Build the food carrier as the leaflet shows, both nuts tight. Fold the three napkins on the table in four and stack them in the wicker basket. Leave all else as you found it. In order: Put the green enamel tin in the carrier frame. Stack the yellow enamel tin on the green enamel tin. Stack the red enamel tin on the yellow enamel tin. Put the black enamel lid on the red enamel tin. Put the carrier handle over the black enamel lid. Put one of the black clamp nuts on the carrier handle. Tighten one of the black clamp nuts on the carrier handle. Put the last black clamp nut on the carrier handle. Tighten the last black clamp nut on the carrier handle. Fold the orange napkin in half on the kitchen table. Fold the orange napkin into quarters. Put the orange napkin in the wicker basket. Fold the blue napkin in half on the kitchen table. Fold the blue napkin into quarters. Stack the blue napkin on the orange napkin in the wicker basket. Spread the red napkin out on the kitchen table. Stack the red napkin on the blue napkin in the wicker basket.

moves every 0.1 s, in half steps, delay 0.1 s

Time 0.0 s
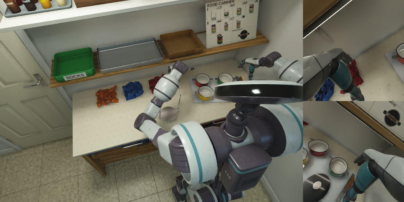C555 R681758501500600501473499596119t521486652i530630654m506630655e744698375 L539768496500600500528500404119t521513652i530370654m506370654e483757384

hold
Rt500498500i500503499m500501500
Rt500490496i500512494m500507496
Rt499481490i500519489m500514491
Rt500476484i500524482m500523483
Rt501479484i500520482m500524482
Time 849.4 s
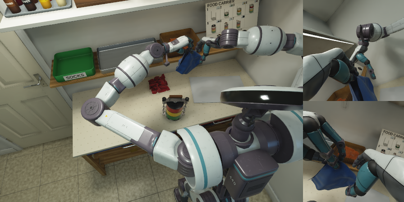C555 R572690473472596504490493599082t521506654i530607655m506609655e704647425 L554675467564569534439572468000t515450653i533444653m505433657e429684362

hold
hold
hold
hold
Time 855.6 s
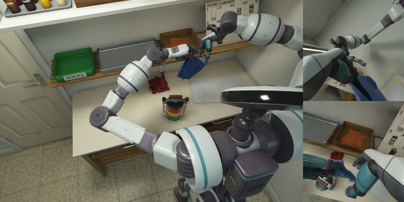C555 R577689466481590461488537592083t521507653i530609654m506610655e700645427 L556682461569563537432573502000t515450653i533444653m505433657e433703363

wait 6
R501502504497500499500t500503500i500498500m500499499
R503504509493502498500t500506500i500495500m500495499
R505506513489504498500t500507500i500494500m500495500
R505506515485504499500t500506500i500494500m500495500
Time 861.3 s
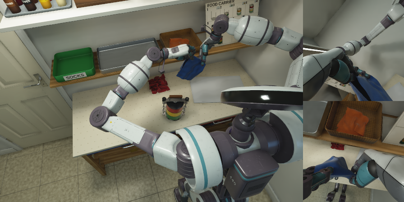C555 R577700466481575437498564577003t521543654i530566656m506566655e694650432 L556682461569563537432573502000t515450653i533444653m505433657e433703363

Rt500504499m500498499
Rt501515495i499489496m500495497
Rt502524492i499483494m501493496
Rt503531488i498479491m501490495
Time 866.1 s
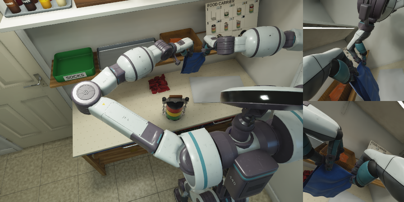C555 R578684473495596529495471596000t520542654i530560654m505564655e698636425 L554681466539585536435553445000t515450653i533444653m505433657e430648358

R499494504518500498500 L495498508493490505500
R499494504514498497500 L496498506497492503500
hold
R503500501502500499500 L498500501499498503500
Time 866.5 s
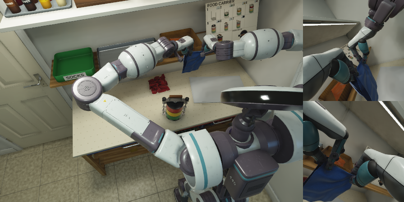C555 R578682474497590543494457590000t520542654i530560654m506564655e697635425 L553680468534588534438548438000t515450653i533444653m505433657e432643358

hold
hold
hold
hold
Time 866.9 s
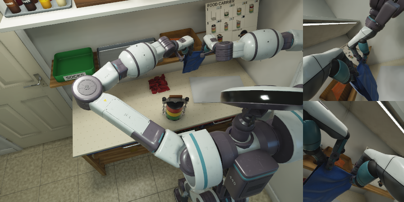C555 R578682475497590544494456589000t520542654i530560654m506564655e696635425 L553679468533588534438547437000t515450653i533444653m505433657e433642359

hold
hold
hold
hold
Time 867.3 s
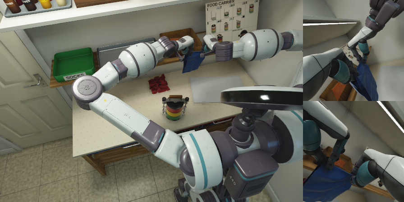C555 R578682475497590544494456589000t520542654i530560654m506564655e696635425 L553679468533588534438547437000t515450653i533444653m505433657e433642359

hold
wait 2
R500506506 L496506508
R498512513 L495512515
R495520523 L493522522
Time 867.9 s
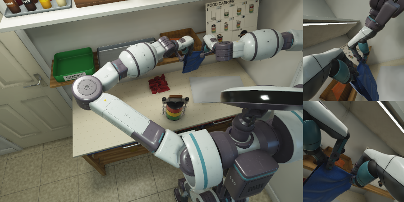C555 R578682475497590544494456589000t520542654i530560654m506564655e696635425 L553680468533588534438547437000t515450653i533444653m505433657e433642359

R493524528 L491526529
R494528530e491512510 L490528531
R494528530e493512509 L489528529500500500500
R493528528e493510509 L491530527
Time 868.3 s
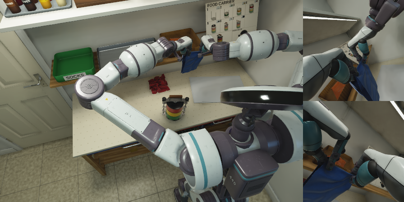C555 R576687480498590544494456590000t520542654i530560654m506564655e694637428 L551684473533588534438547437000t515450653i533444653m505433657e434645362

R493528528 L491528527
R494524530 L490526531e506514517
R493518534 L489518536e509512518
R492512537 L488512538e509514518
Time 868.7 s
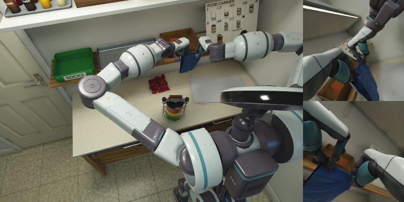C555 R574692486498590544494456590000t520542654i530560654m506564655e692640430 L550690479533588534438547437000t515450653i533444653m505433657e435649366

R491508539 L488508538e509516520
R491506539 L488506538e509518520
R491504539 L488504538e509520520
R491500539 L487502541e509518520
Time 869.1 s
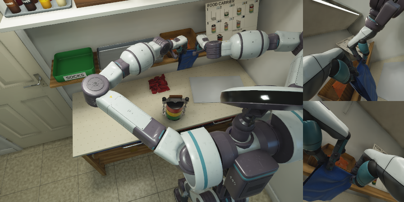C555 R572694494498590544494456590000t520542654i530560654m506564655e689641432 L548692487533588533438547437000t515450653i533444653m505433657e437652370

R493506539 L489506540e510520522
R491504539 L489504540e512518521
R491500541 L489498540e511516519
R491502539 L486502539e511518519
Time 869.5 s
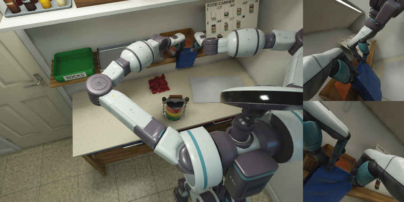C555 R570695501498590544494456590000t520542654i530560654m506564655e686642434 L546693494533588533438547437000t515450653i533444653m505433657e439656374

R491508539 L488510538e512522521
R490502542 L489502540e514516521
R491510546 L487506541e514516521
R490516550 L487512545e514518521
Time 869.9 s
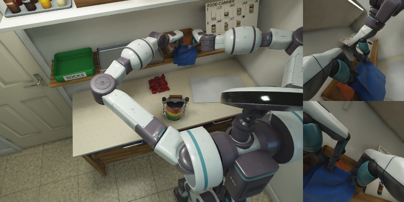C555 R568694509498590544494456590001t518541654i530559654m505565656e683642435 L543693503533588534438547437000t515450653i533444653m505433657e442660379

R492518554 L487512547e516518520
R492522548 L488514545e516518520
R492514537 L489512536e515518518
R494518530 L491516529e515522518
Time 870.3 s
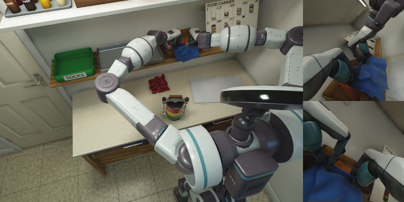C555 R565697519498590543494457590000t517541654i530558653m505564655e679644438 L541695512533588533438547437000t515450653i533444653m505433657e445664383

R494516530 L489514529e515520518
R491518533 L489516534e516520520
R491520539 L488518538e518520521
R492514543 L487512541e520516520
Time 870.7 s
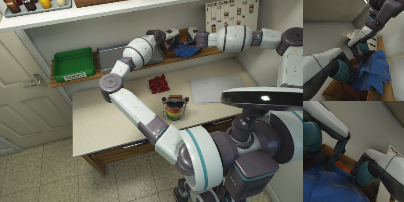C555 R563700525498590544494456590000t517541654i530558653m505564655e675647440 L539699518533588534438547437000t515450653i533444653m505433657e448669388

R491506541 L489504540e523512522
R492504537 L489506536e523514523
R492504537 L490504538e525514523
R491502539 L488500538e525510523
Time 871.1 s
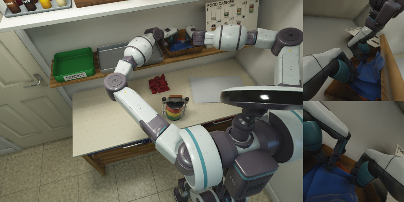C555 R561703534498590544494456590000t517541654i530558653m505564655e670648442 L536701527533588533438547437000t515450653i533444653m505433657e453673392

R491504539 L488502538e527510522
R493506532 L491506533e524510519
R496502525 L494500524e517504513
L497500510e506500506
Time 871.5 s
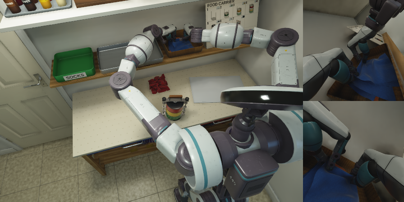C555 R559703541498590544494456590000t517541654i530558653m505564655e666649443 L534701534533588533438547437000t515450653i533444653m505433657e459676397

R501500502
hold
hold
hold
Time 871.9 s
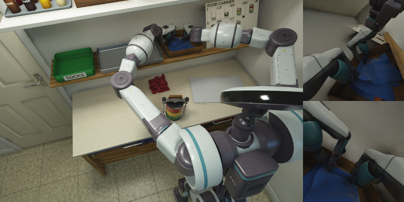C555 R559703542497590544494456590000t517541654i530558653m505564655e665650444 L534701536533588534439547437000t515450653i533444653m505433657e459676398

R501502502
hold
hold
hold
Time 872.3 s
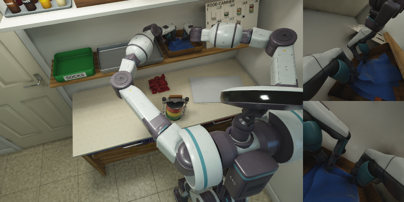C555 R559703543497590544494456590000t517541654i530558653m505564655e665650444 L534701536533588534439547437000t515450653i533444653m505433657e459676398

R500494500 L498492501503500501500
R499486503 L497486503504500501500
R497476503503500501500 L495476504506500500500
R495470504 L492472503507500502500
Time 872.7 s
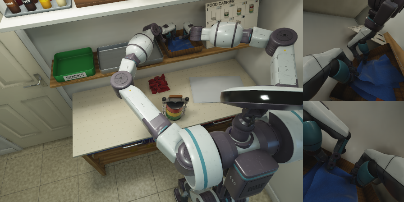C555 R558701543497590544494456590000t517541654i530558653m505564655e665649444 L534699536533588536438548438000t515450653i533444653m505433657e459675398

R495468504504500499500 L493468505509500501500
R496466506504500499500e494480496 L496466506511500500500
R496470508 L496470506510500503500
R496468508504500501500 L496468506510500503500
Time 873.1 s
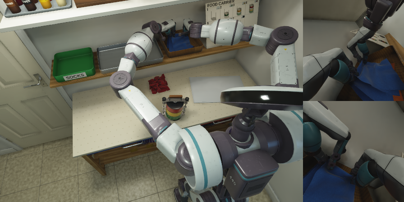C555 R557694544498589546494454588000t517541654i530558653m505564655e664647443 L532692537532585541438552441000t515450653i533444653m505433657e459675397

R499468509507500502500 L496468508509500501500e500490500
R499470509507500502500 L497470510511502500500e500492500
R500468511506500500500 L497468510511502502500e503494501
R497470510506498500500 L497470510511502502500e503498503
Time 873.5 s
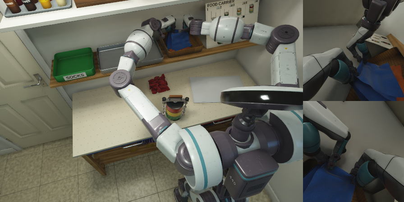C555 R557688546497587549495450587000t517541654i530558653m505564655e663645443 L532686539531583546437555445000t515450653i533444653m505433657e459673397

R497470510506498500500 L496470512511502502500
R498472511506500500500 L496474512509500501500
R497470514509500501500 L498470511511500500500
R496468512509500501500 L496468512511502502500
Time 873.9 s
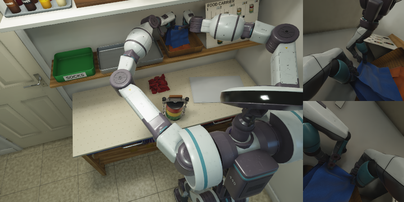C555 R556682548497585553494447585000t517541654i530558653m505564655e662643443 L531680541531580552435558450000t515450653i533444653m505433657e460672398

R498472511509500501500e495488498 L496474512511502502500
R496470512509500501500 L497472514511502502500
R497476510506500500500 L497476510509502501500
R498486507504500501500 L496482508506502500500
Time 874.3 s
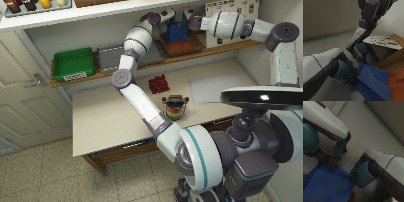C555 R555675551496581559495441581000t517541654i530557653m505564655e661641442 L530673545530575559434561457000t515450653i533444653m505433657e461673399

R500492506 L498492505
hold
hold
hold
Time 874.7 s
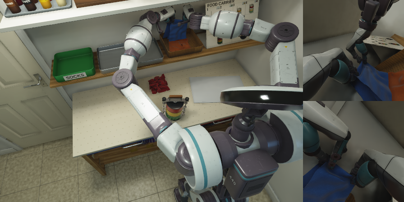C555 R555673552496580560495440580000t517541654i530557653m505564655e660641442 L530671545531574560433562458000t515450653i533444653m505433657e462674400

hold
hold
hold
hold
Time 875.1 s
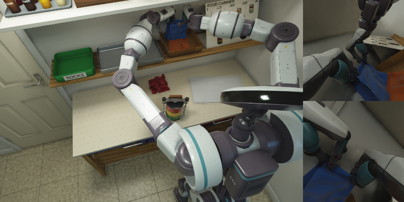C555 R555673552496580560495440580000t517541654i530557653m505564655e660641442 L530671545531574560433562458000t515450653i533444653m505433657e462674400

hold
hold
hold
hold
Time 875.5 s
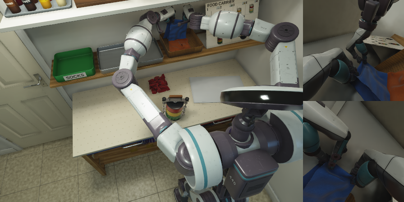C555 R555673552496580560495440580000t517541654i530557653m505564655e660641442 L530671545531574560433562458000t515450653i533444653m505433657e462674400

hold
hold
hold
hold
hold
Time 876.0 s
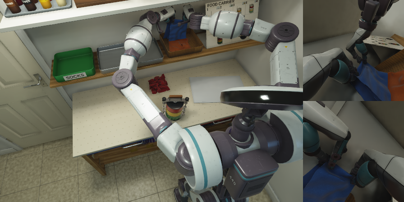C555 R555673552496580560495440580000t517541654i530557653m505564655e660641442 L530671545531574560433562458000t515450653i533444653m505433657e462674400

hold
hold
R502496499504500499500 L500496500
R502492499506500500500 L501492502502500499500
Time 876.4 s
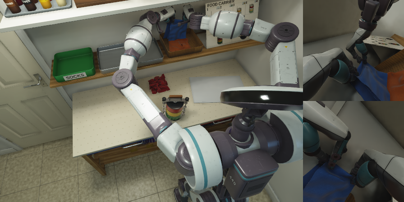C555 R555673552496580560495440580000t517541654i530557653m505564655e660641442 L530671545531574560433562458000t515450653i533444653m505433657e462674400

R504488501509500501500 L503486501504500499500
R507484502511498500500 L505484502505502496500
R506484500513498500500 L505482502505502496500
R504484501513500500500 L503484503502502495500
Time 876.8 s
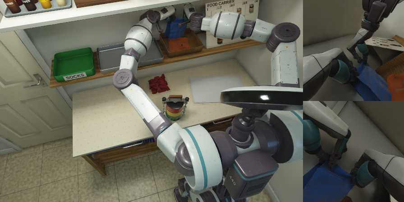C555 R556670553496575566495434575000t517541654i530557653m505564655e661641442 L531668546533572562434564460000t515450653i533444653m505433657e463674400

R503488501511500500500 L503486501503500497500
R503490501507500502500 L501490502503500497500
R503494501504500501500
hold
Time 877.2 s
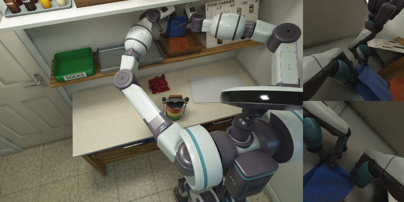C555 R556667553495571570495429571000t517541654i530557653m505564655e663642442 L531665546535570563436566462000t515450653i533444653m505433657e464675401

R500500500 L500500500
hold
hold
hold
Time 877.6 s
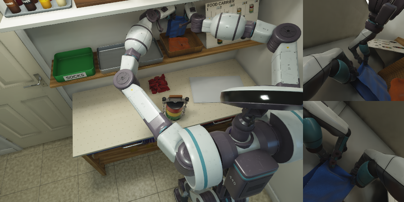C555 R556667553496571571495429570000t517541654i530557653m505564655e663642442 L531665546535570563436567462000t515450653i533444653m505433657e464675401

hold
hold
hold
hold
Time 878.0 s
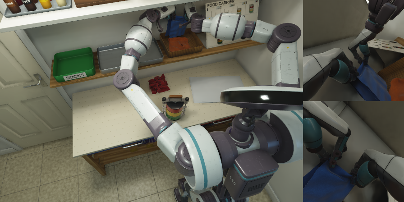C555 R556667553496571571495429570000t517541654i530557653m505564655e663642442 L531665546535569563436567462000t515450653i533444653m505433657e464675401

hold
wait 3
R502506499498500501500e499496498 L500506500e497494499
R502514499e500500500 L499512498498500501500
R501522496496500499500e502502499 L501520496496500501500
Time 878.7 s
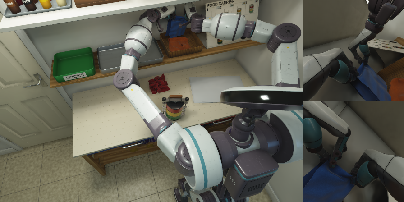C555 R556668553496571570496429571000t517541654i530557653m505564655e663642442 L531666546535570563436566462000t515450653i533444653m505433657e463675401

R502528493 L502528493496500501500
R504524488494500500500 L504528488494500502500
R505524485491500499500 L505524483494498500500
R508518480491500499500 L505516479494498500500
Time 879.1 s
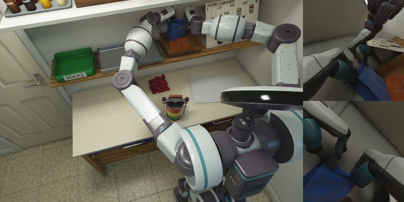C555 R557673552496573568495432573000t517541654i530557653m505564655e664643442 L532671545534572561435565460000t515450653i533444653m505433657e462676400

R506516476491500499500 L504516475494500500500
R506518475491500499500 L506516476492500501500
R506516476491500499500e513496495 L505518477491500499500
R507518478491500499500e512490493 L505518479491500499500
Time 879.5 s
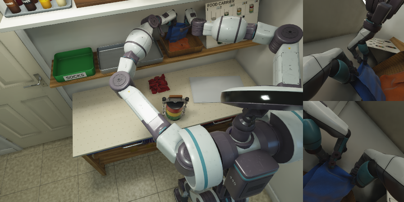C555 R558677547496577564495436577000t517541654i530557653m505564655e666643442 L533675540534575557435563456000t515450653i533444653m505433657e458675397

R508518480489500500500 L505520479492500501500
R508516480489500500500 L507516478492500501500
R507518478489500500500 L505518477492500501500
R507520478489500500500 L505520477492500501500
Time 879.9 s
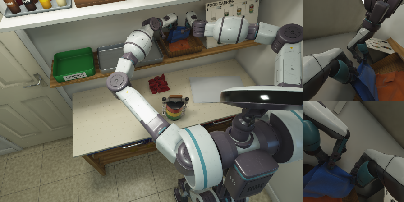C555 R559680543496581559495441581000t517541654i530557653m505564655e668642441 L534678536534577554436561453000t515450653i533444653m505433657e455674394

R505518479489500500500 L505520479492500501500e487486488
R505518479489500500500 L505520479492500501500
R507520478487500498500 L505518479491500499500
R508520480487500498500 L505518477491500499500
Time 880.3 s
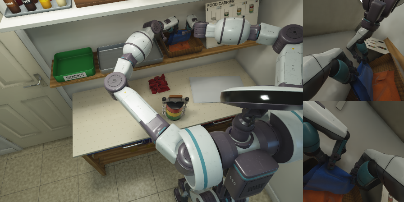C555 R561685537497585552495448585000t517541654i530557653m505564655e670643440 L536683530534581548436557449000t515450653i533444653m505433657e453672392

R508518480489500500500e509494495 L505518479492500501500
R507518478489500500500 L505518479492500501500
R507516478487500498500 L505518479492500501500
R507520478487498498500 L505522477489498500500
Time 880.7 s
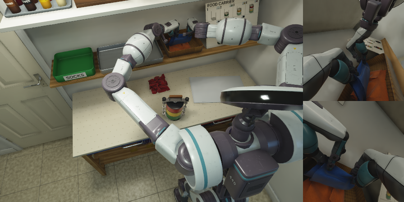C555 R562689533497589545495455589000t517541654i530557653m505564655e672642439 L537687526534583544436554446000t515450653i533444653m505433657e451671390

R506520481487500500500 L505520479489498500500
R506518481487500500500 L503518480492500501500
R506518481487500498500 L505520479492500501500
R506518481487500498500 L505520479491500499500
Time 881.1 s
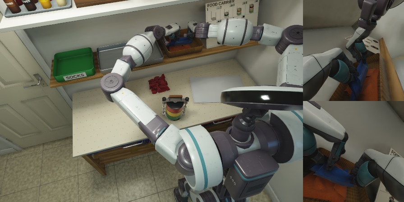C555 R564694528498593536494464593000t517541654i530557653m505564655e674643439 L539692521534586538436551442000t515450653i533444653m505433657e449670388

R507518478487500498500e505496496 L505518479491500499500e494492494
R507518478485500499500e506496498 L503522480491500499500e494492494
R506516481485500501500e506498498 L503518480491500499500
R505516485489500500500 L502516482494500500500
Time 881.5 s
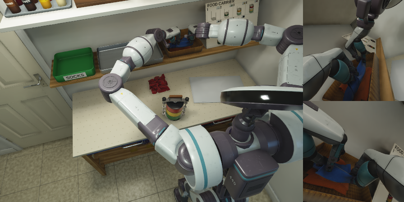C555 R565698523499596527494473596000t517541654i530557653m505564655e675643439 L540696516534588533437548439000t515450653i533444653m505433657e448669387

R505512490491498499500 L502512489496500501500
hold
hold
L500500500
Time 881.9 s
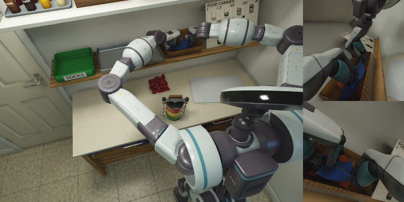C555 R566701520499598521493479598000t517541654i530558653m505564655e675643439 L541699514534589530437546438000t515450653i533444653m505433657e447668386

hold
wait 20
R501490502504500501500 L499490503
R499478504506500500500 L498478505
R500464506511500500500 L496464508503500501500
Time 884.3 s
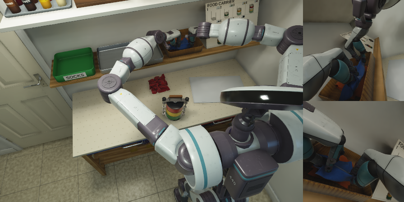C555 R566700521499598522493478597000t517541654i530557653m505564655e675643439 L541698514534589530437546437000t515450653i533444653m505433657e447668386

R498454507515500501500 L496456508
R499450504518500502500e505482492 L498450507504500501500e505476502
R501450502515500501500e507478489 L499448504e504472501
R501450497513500502500e507480491 L498448501503500501500e504472499
